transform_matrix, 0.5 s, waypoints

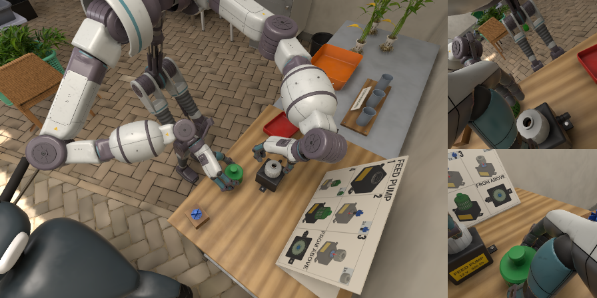R 584 -271 889, 52 43 -74, 64 -77 0, 65, tips 22 14 153, 30 100 154, 6 100 154. L 707 -188 978, 0 0 -100, 100 -2 0, 78, tips 21 -9 153, 30 -107 155, 6 -107 154. Base. Camera 820 -619 1674, -35 44 -82, 81 58 -3
right matrix: 0.563 0.642 0.520 0.584 0.475 -0.766 0.433 -0.271 0.677 0.003 -0.736 0.889; gripper: 0.065; thumb: 0.022 0.014 0.153; index: 0.030 0.100 0.154; middle: 0.006 0.100 0.154
left matrix: 0.023 1.000 -0.003 0.707 1.000 -0.023 -0.005 -0.188 -0.005 -0.003 -1.000 0.978; gripper: 0.078; thumb: 0.021 -0.009 0.153; index: 0.030 -0.107 0.155; middle: 0.006 -0.107 0.154
base: 0.000 0.000 0.000

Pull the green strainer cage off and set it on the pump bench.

right matrix: 0.564 0.642 0.519 0.584 0.474 -0.766 0.433 -0.271 0.676 0.001 -0.737 0.888; gripper: 0.068; thumb: 0.022 0.013 0.153; index: 0.030 0.101 0.154; middle: 0.006 0.101 0.154
left matrix: 0.021 1.000 -0.004 0.710 1.000 -0.021 -0.006 -0.186 -0.006 -0.004 -1.000 0.955; gripper: 0.063; thumb: 0.021 -0.017 0.153; index: 0.030 -0.099 0.155; middle: 0.006 -0.099 0.155
base: 0.001 0.000 0.000
